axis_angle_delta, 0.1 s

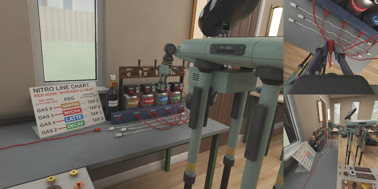R 560 -9 1020, 11 6 -99, 46 -89 -1, 19. Base. Camera -389 707 1271, 83 -49 -25, -50 -87 5

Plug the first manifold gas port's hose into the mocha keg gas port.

position: 5.8 -0.9 -2.3; rotation: -0.01 -0.12 -0.99 9.6; gripper: 0.0
base: 0.0 0.0 0.0
